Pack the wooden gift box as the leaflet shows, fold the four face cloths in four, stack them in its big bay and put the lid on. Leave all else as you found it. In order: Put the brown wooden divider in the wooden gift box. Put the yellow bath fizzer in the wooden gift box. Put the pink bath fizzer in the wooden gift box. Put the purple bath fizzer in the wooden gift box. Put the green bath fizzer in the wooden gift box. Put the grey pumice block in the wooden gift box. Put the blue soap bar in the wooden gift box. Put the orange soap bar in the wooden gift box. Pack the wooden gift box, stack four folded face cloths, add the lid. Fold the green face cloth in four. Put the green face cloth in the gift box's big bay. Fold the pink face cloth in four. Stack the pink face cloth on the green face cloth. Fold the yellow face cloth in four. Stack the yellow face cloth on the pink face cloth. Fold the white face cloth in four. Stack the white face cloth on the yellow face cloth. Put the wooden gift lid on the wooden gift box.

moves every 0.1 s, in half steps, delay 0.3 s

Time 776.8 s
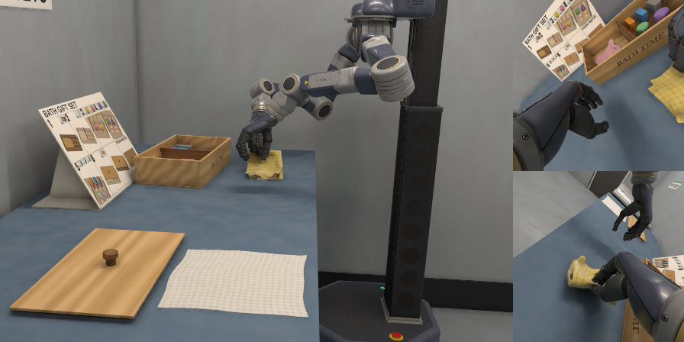C515 R509603689504600493492493401000t515537625i521551626m504552625r488547622l472549610e561574769 L502595640500600500600500492035t515478625i521428625m504428625r487427622l473425609e587531586

R499464496
R499464496
R497464495
R497462497
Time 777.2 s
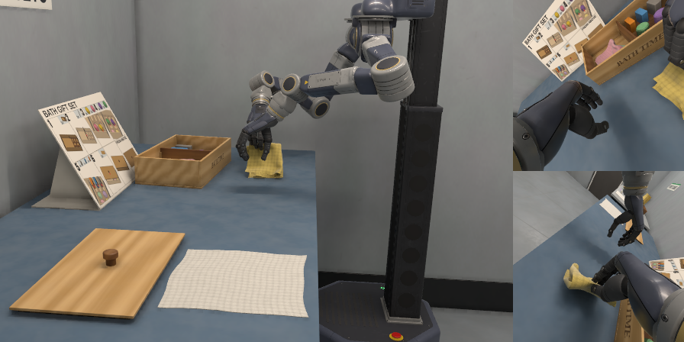C515 R509596687504600493492493401000t515537625i521551626m504552625r488547622l472549610e558572768 L502595640500600500600500492035t515478625i521428625m504428625r487427622l473425609e587531586

R494460499500502502500
R491462502500506502500
R486460505497508503500
R484458506497508503500
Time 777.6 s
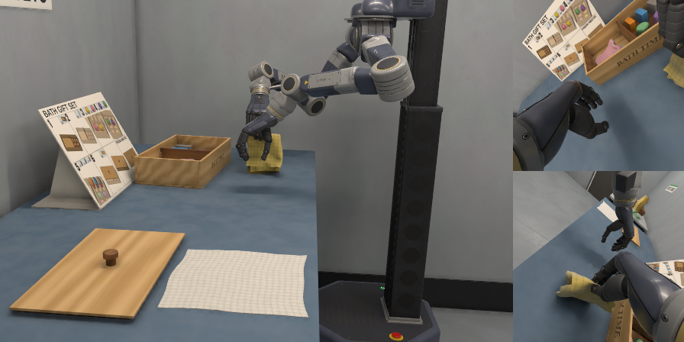C515 R508588686504600493492493401000t515537625i521551626m504552625r488547622l472549610e554569767 L502595640500600500600500492035t515478625i521428625m504428625r487427622l473425609e587531586

R483458508499508504500
R484462506499506504500
R480462505497506503500
R476468506
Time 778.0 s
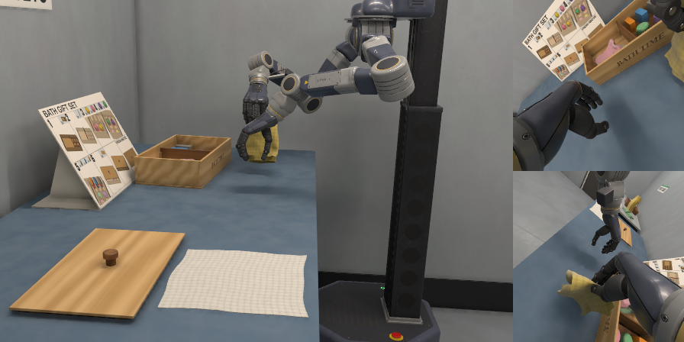C515 R505579687501600491487491401000t515537625i521551626m504552625r488547622l472549610e550567767 L502595640500600500600500492035t515478625i521428625m504428625r487427622l473425609e587531586

R471474509500502502500
R469478509
R469478509e476474504
R475482508
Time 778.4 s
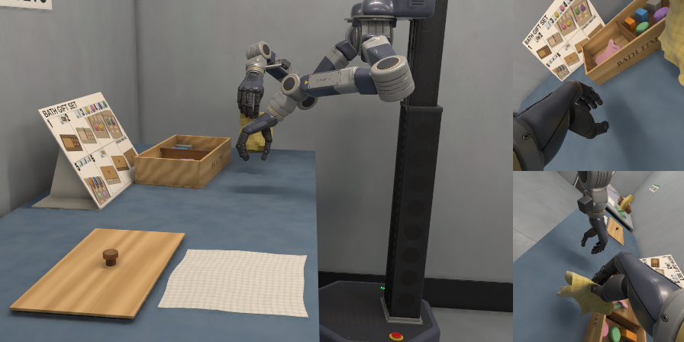C515 R500570688499599490483490402000t515537625i521551626m504552626r488547622l472549610e546563767 L502595640500600500600500492035t515478625i521428625m504428625r487427622l473425609e587531586

R482488506
R491494502
hold
hold
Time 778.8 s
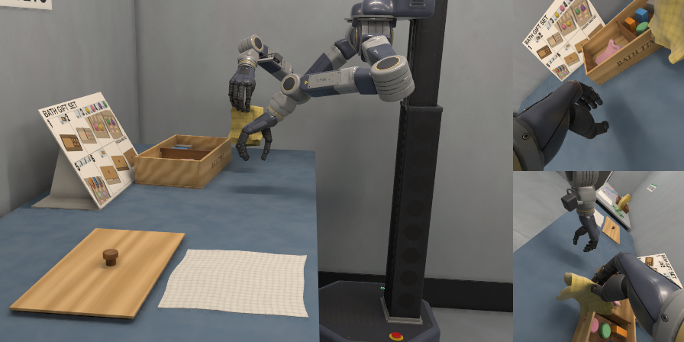C515 R493566690498599490483490402000t515537625i521551626m504552626r488547622l472549610e541558767 L502595640500600500600500492035t515478625i521428625m504428625r487427622l473425609e587531586

hold
hold
hold
hold
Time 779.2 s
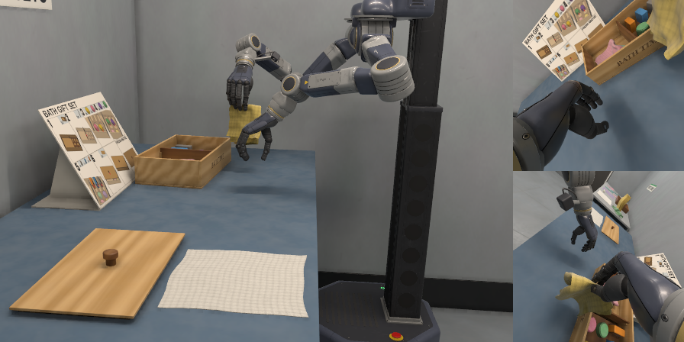C515 R491565690498599490483490402000t515537625i521551626m504552626r488547622l472549610e540557767 L502595640500600500600500492035t515478625i521428625m504428625r487427622l473425609e587531586

hold
hold
hold
hold
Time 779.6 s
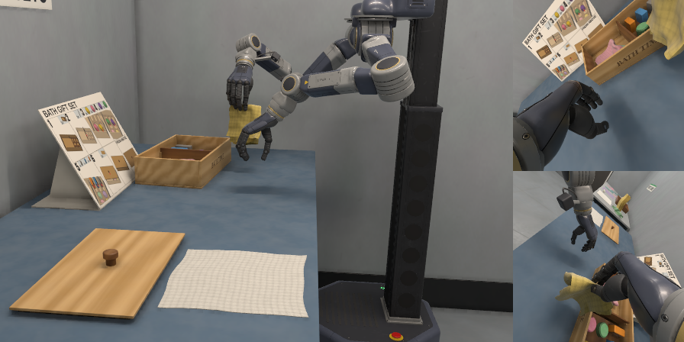C515 R491565690498599490483490402000t515537625i521551626m504552626r488547622l472549610e540557767 L502595640500600500600500492035t515478625i521428625m504428625r487427622l473425609e587531586

B503504500
B507513500
B513523501
B518531501
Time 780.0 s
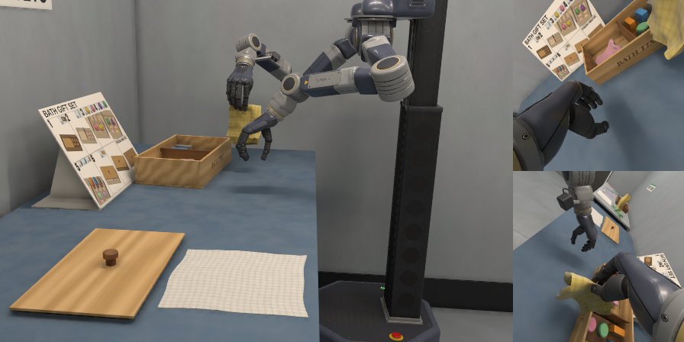C515 R491565690498599490483490402000t515537625i521551626m504552626r488547622l472549610e540557766 L502595640500600500600500492035t515478625i521428625m504428625r487427622l473425609e586531586

B522538501
B526545501
B529551501
B531554501
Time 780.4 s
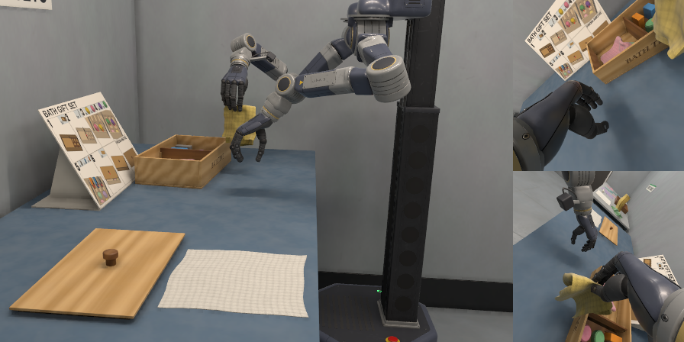C515 R486565681498599490483489402000t515537625i521551626m504552626r488547622l472549610e534557758 L496595631500600500600500492035t515478625i521428625m504428625r487427622l473425609e581531578

R500502498 B532556502
B533556502
B532555501
B530552501
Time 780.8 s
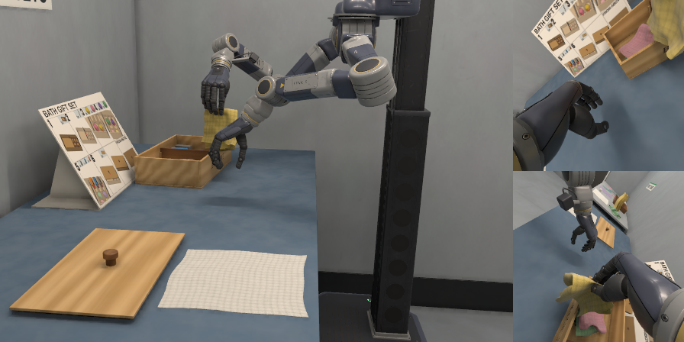C515 R471565660498599490483490402000t515537625i521551626m504552626r488547622l472549610e520557737 L482595610500600500600500493035t515478625i521428625m504428625r487427622l473425609e567531557

B527548501
B524542501
B520534501
B515526501
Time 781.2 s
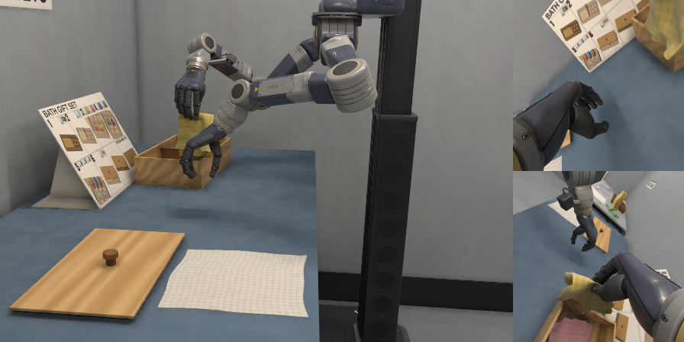C515 R455565636498599490484490402000t515537625i521551626m504552626r488547622l472549610e503557714 L466595587500600500600500493035t515478625i521428625m504428625r487427622l473425609e551531534

B510517501
B505508500
hold
hold
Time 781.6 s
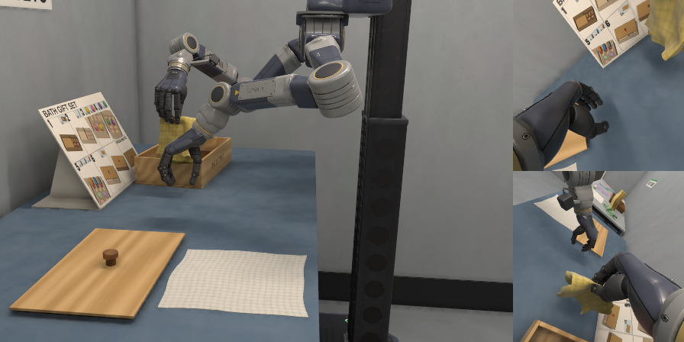C515 R444565620498599490484490402000t515537625i521551626m504552626r488547622l472549610e492557697 L455595570500600500600500493035t515478625i521428625m504428625r487427622l473425609e541531518

hold
hold
hold
hold
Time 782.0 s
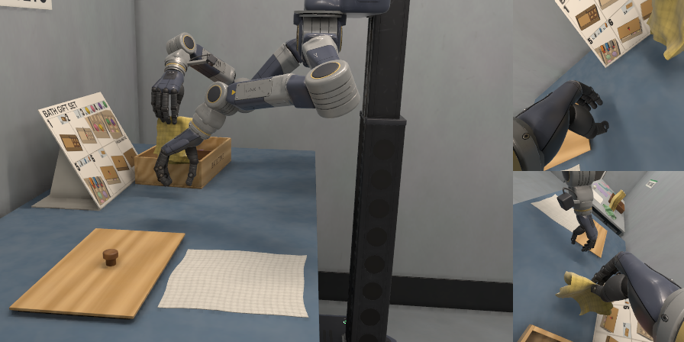C515 R444565620498599490484490402000t515537625i521551626m504552626r488547622l472549610e491557697 L455595570500600500600500493035t515478625i521428625m504428625r487427622l473425609e540531517

R503500503
hold
hold
hold
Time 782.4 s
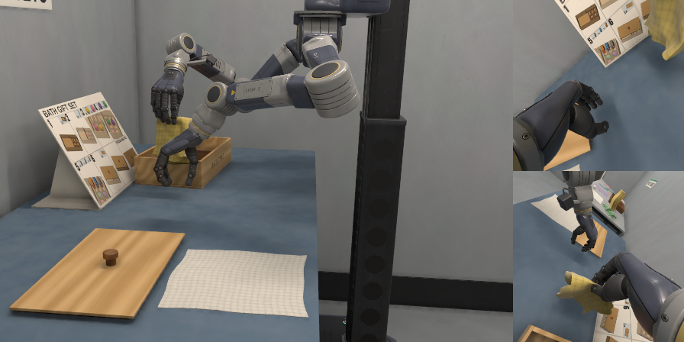C515 R443565619498599490484490402000t515537625i521551626m504552626r488547622l472549610e491557697 L454595569500600500600500493035t515478625i521428625m504428625r487427622l473425609e540531517

hold
hold
hold
hold
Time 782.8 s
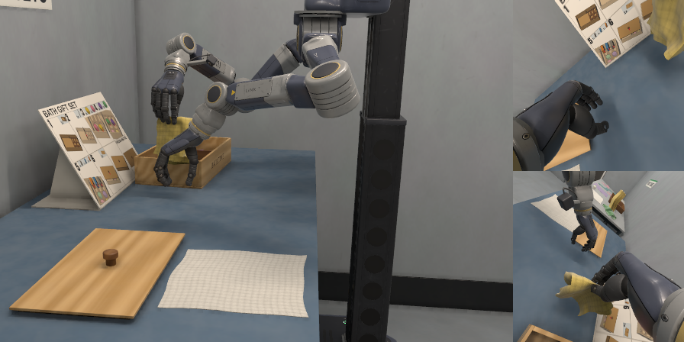C515 R443565619498599490484490402000t515537625i521551626m504552626r488547622l472549610e491557697 L454595569500600500600500493035t515478625i521428625m504428625r487427622l473425609e540531517

hold
hold
hold
hold
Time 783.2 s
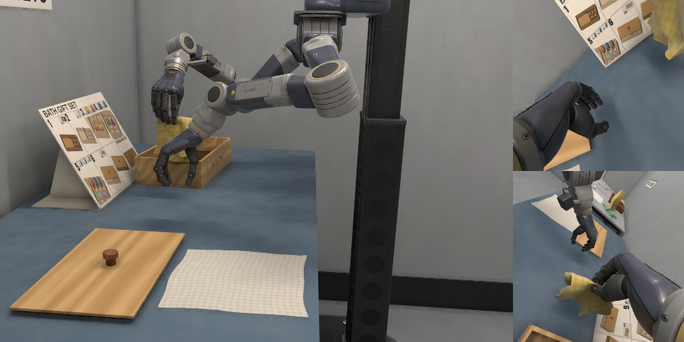C515 R443565619498599490484490402000t515537625i521551626m504552626r488547622l472549610e491557697 L454595570500600500600500493035t515478625i521428625m504428625r487427622l473425609e540531517

hold
hold
hold
hold
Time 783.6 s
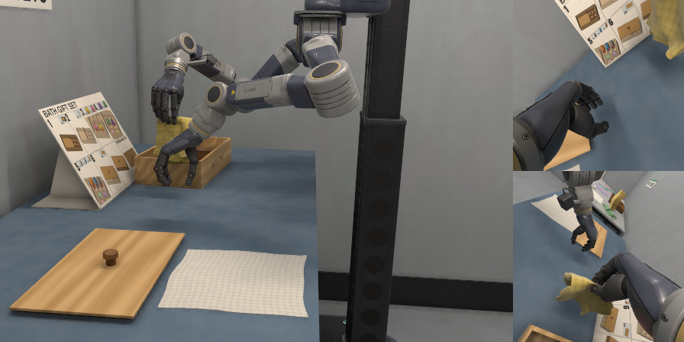C515 R443565619498599490484490402000t515537625i521551626m504552626r488547622l472549610e491557697 L454595570500600500600500493035t515478625i521428625m504428625r487427622l473425609e540531517

hold
hold
hold
hold
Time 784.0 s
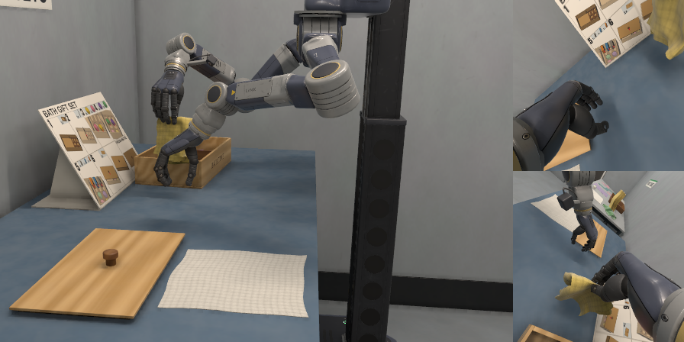C515 R443565619498599490484490402000t515537625i521551626m504552626r488547622l472549610e491557697 L454595570500600500600500493035t515478625i521428625m504428625r487427622l473425609e540531517

hold
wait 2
R499508506
R493518511498500500500
R485528517
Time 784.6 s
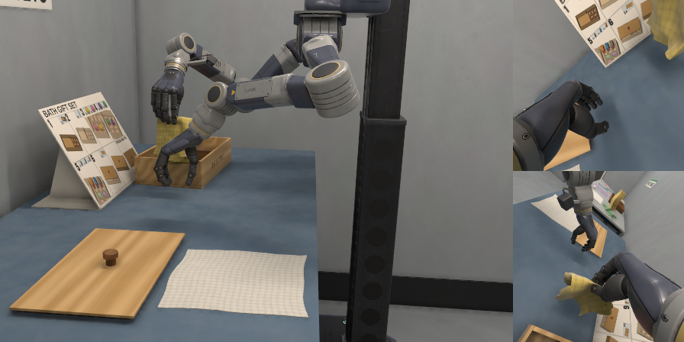C515 R443565619498599490484490402000t515537625i521551626m504552626r488547622l472549610e491557697 L454595570500600500600500493035t515478625i521428625m504428625r487427622l473425609e540531517

R480534520496502501500
R480538522
R484538523496502501500
R486536523495502503500
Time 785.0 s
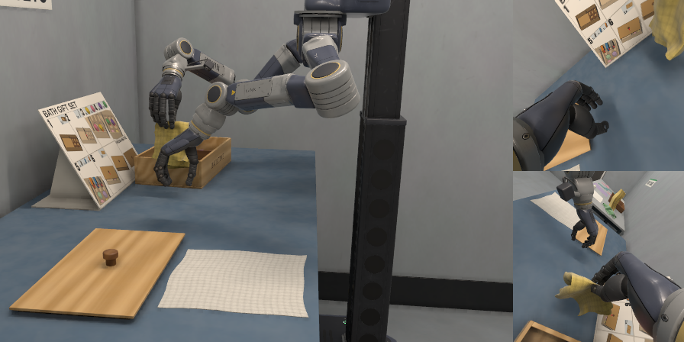C515 R441570622498599489484489402000t515537625i521551626m504552626r488547622l472549610e493558698 L454595570500600500600500493035t515478625i521428625m504428625r487427622l473425609e540531517

R489536526493500502500
R493534529491500502500
R495532530493500502500
R498526532494500500500
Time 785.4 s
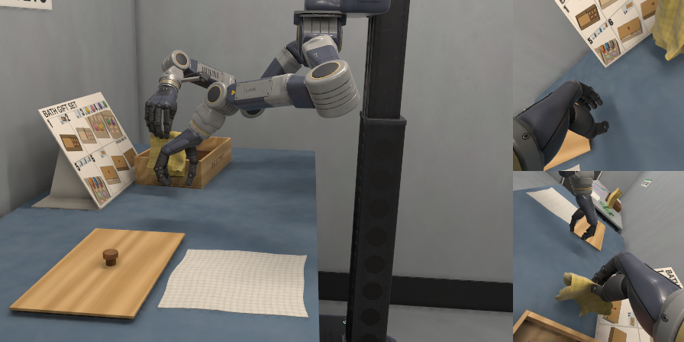C515 R437578626497599485483485403000t515537625i521551626m504552626r488547622l472549610e496562700 L454595570500600500600500493035t515478625i521428625m504428625r487427622l473425609e540531517

R502520533494500500500
R505514536493500502500
R509508539493500502500
R510506540494500500500
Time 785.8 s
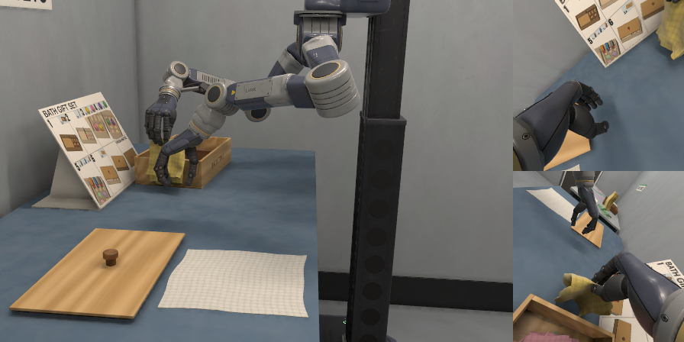C515 R435584633496598479483479404000t515537625i521551626m504552626r488547622l472549610e501565703 L454595570500600500600500493035t515478625i521428625m504428625r487427622l473425609e540531517

R510506540496500501500
R509508539496500501500
R509508537496500501500
R509512537496500499500
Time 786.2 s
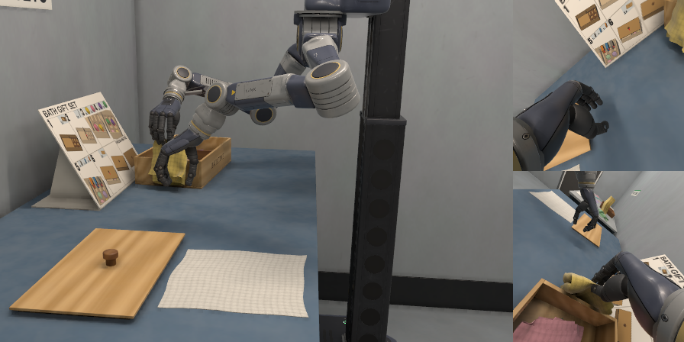C515 R437586641495597475483474405000t515537625i521551626m504552626r488547622l472549610e506569706 L454595570500600500600500493035t515478625i521428625m504428625r487427622l473425609e540531517

R509512539
R509514537498498500500
R510512535498498501500
R507510531498500501500
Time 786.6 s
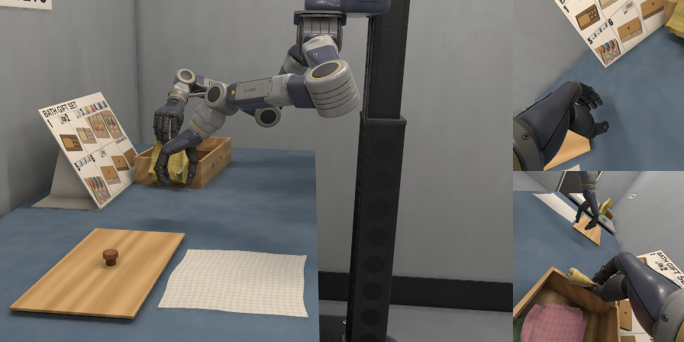C515 R438588651495596472483471406000t515537625i521551626m504552626r488547622l472549610e511572709 L454595570500600500600500493035t515478625i521428625m504428625r487427622l473425609e540531517

R505508522
R503504511
hold
R502500500
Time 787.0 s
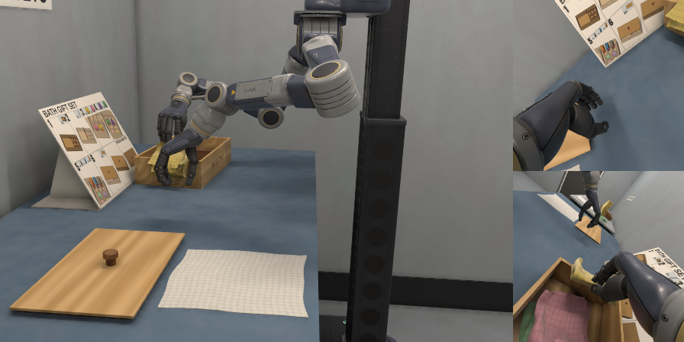C515 R439590657494595470484469406000t515538625i521552626m504553626r488547622l472549610e514573710 L454595570500600500600500493035t515478625i521428625m504428625r487427622l473425609e540531517

hold
hold
hold
hold
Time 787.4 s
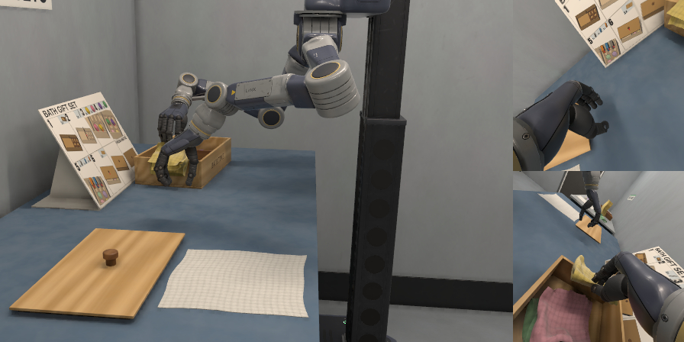C515 R439591658495595470484470406000t515538625i521552626m504553626r488547622l472549610e514573710 L454595570500600500600500493035t515478625i521428625m504428625r487427622l473425609e540531517

hold
hold
hold
hold
hold
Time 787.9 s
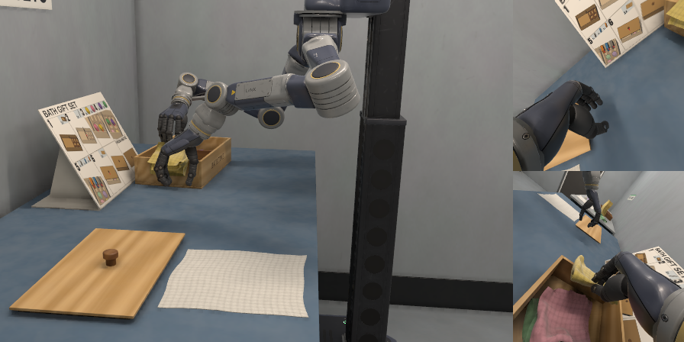C515 R439591657495595470484470406000t514538625i521552626m504553626r488547622l472549610e514573710 L454595570500600500600500493035t515478625i521428625m504428625r487427622l473425609e540531517

hold
hold
hold
hold
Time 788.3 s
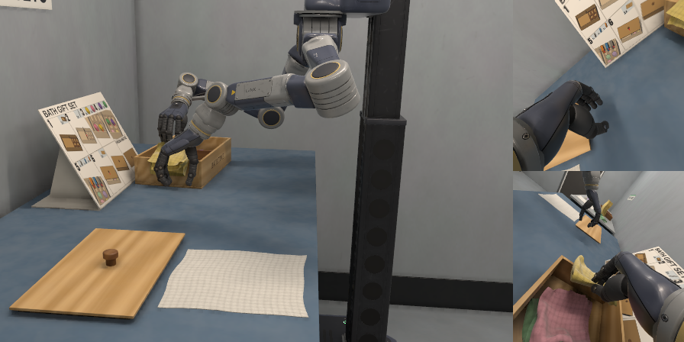C515 R439590657495595470484470406000t514538625i521552626m504553626r488547622l472549610e514573710 L454595570500600500600500493035t515478625i521428625m504428625r487427622l473425609e540531517

hold
hold
hold
hold
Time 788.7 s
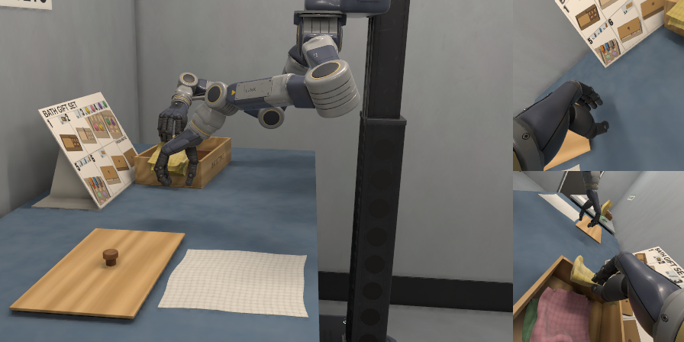C515 R439590657495595470484470406000t514538625i521552626m504553626r488547622l472549610e514573710 L454595570500600500600500493035t515478625i521428625m504428625r487427622l473425609e540531517

hold
hold
hold
hold
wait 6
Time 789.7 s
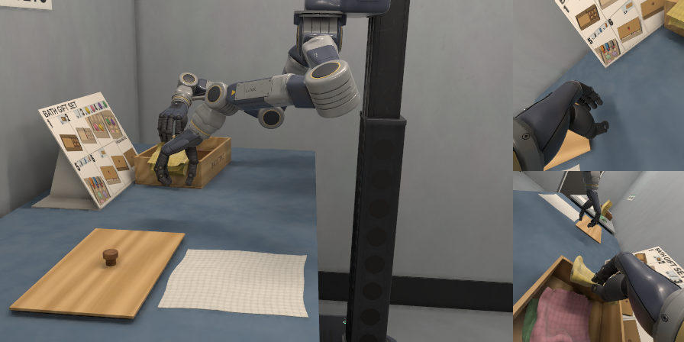C515 R439590657495595470484470406000t514538625i521552626m504553626r488547622l472549610e514573710 L454595570500600500600500493035t515478625i521428625m504428625r487427622l473425609e540531517

hold
hold
hold
hold
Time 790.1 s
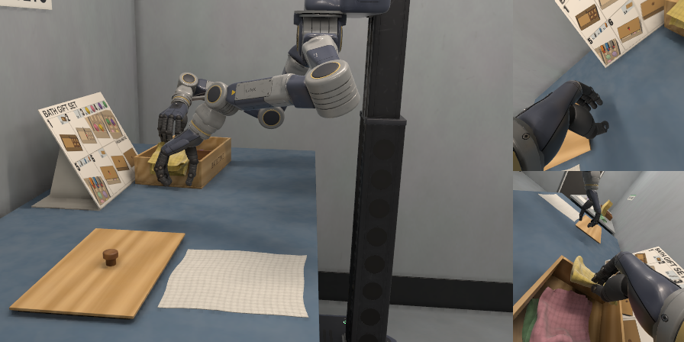C515 R439590657495595470484470406000t514538625i521552626m504553626r488547622l472549610e514573710 L454595570500600500600500493035t515478625i521428625m504428625r487427622l473425609e540531517

hold
R502504507
R505510514
R509516523502498500500
R509518529502496499500
R508520533502496499500
R509522531
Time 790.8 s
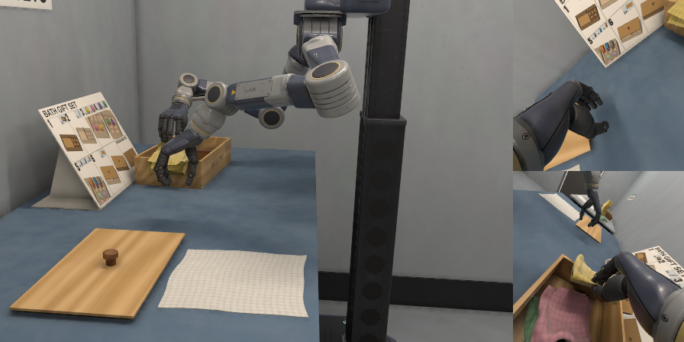C515 R440591659495595470484470406000t514538625i521552626m504553626r488547622l472549610e515573710 L454595570500600500600500493035t515478625i521428625m504428625r487427622l473425609e540531517

R509522529504498499500
R509520529506496500500
R508518527506496500500
R508520525506496500500
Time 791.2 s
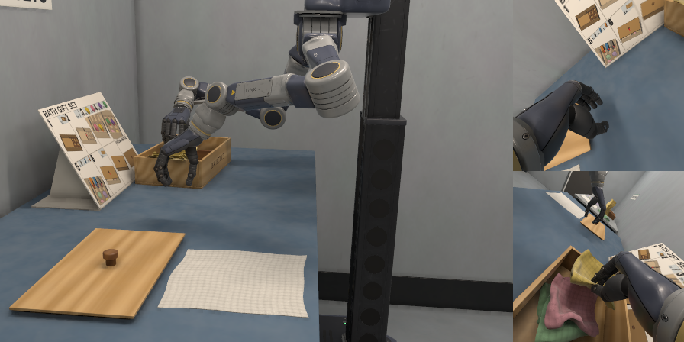C515 R441596665496596471486471405000t514538625i521552626m504553626r488547622l472549610e517574712 L454595570500600500600500493035t515478625i521428625m504428625r487427622l473425609e540531517

R509520523506496500500
R507518522506496500500e503498513
R507518520506498500500
R506516518506498500500
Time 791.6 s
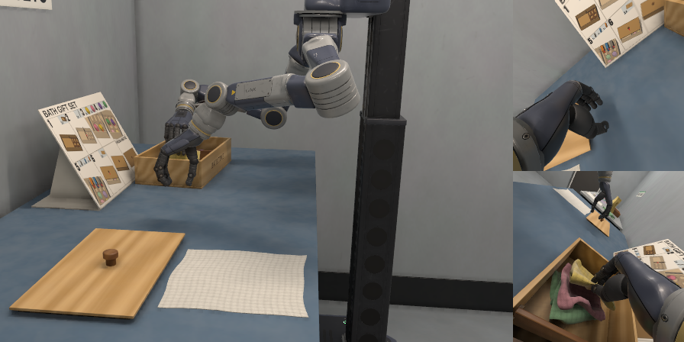C515 R443600671497597476488476404000t514538625i521551626m504553626r488547622l472549610e517574713 L454595570500600500600500493035t515478625i521428625m504428625r487427622l473425609e540531517

R506516516504498499500
R506514516504498499500
R505510512
R504508509502498500500
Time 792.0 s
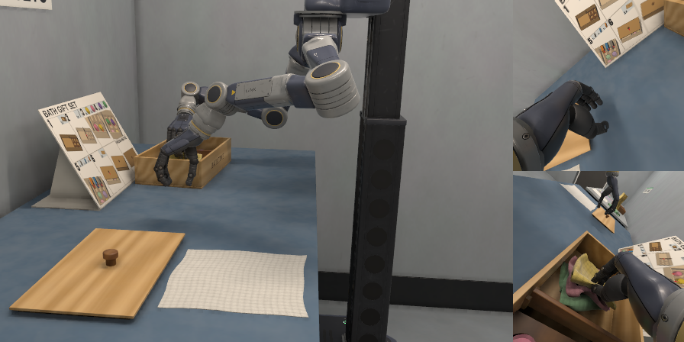C515 R444604676498598480490480402000t514538625i521552626m504553626r488547622l472549610e518573715 L454595570500600500600500493035t515478625i521428625m504428625r487427622l473425609e540531517

hold
hold
hold
hold
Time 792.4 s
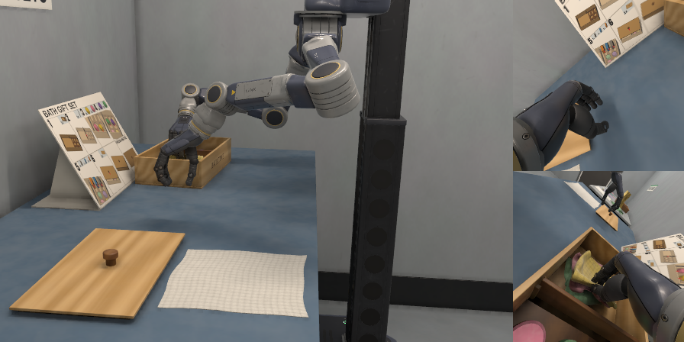C515 R445606679498598482491482402000t514538625i521552626m504553626r488547622l472549610e518573715 L454595570500600500600500493035t515478625i521428625m504428625r487427622l473425609e540531517

hold
R500502500504500501500
R500504498506500500500
R503508497509500498500
R502508499511500499500t505537482
R500508498510500501500t504527488i498486494m500494496r499504500l500504500
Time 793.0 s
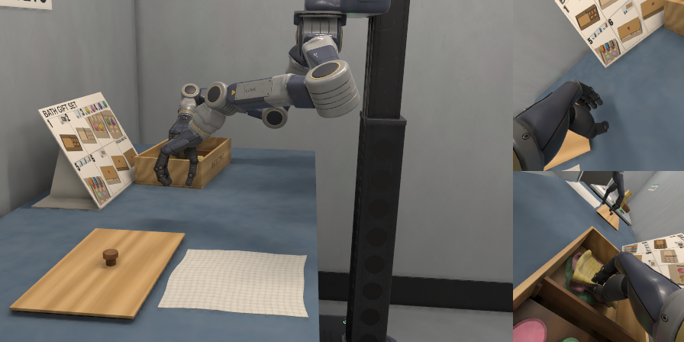C515 R444607679498599484492484402000t514538625i521551626m504553626r488547622l472549610e518573715 L454595570500600500600500493035t515478625i521428625m504428625r487427622l473425609e540531517

R500506498508500500500t502508496i499500498m500503498r500508500l499509500
R502506499t501494500i500510500m500510500r500512500l500515500
R502502500502500500500t502491500i502514500m500510500r501508500l500511500
R502502500t501490500i501511499m500508500r500509500l500508500
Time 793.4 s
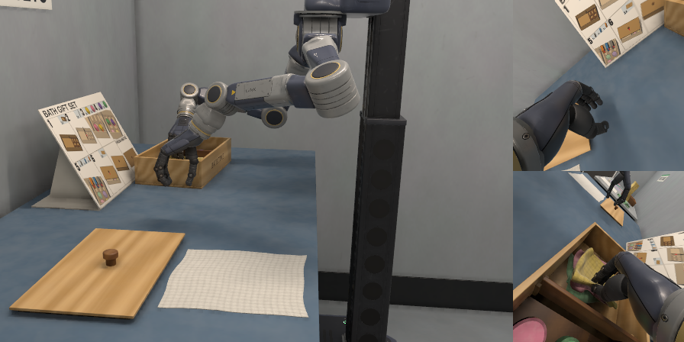C515 R444608679499600491491491401000t514538625i521552626m504553626r488548621l472550610e518573715 L454595570500600500600500493035t515478625i521428625m504428625r487427622l473425609e540531517

Rt500495500i501504499m500503500r500506500l501504500
Ri500499500
Rt500498500i500500501m500501500r500504500l501503500
R502498500m500501500
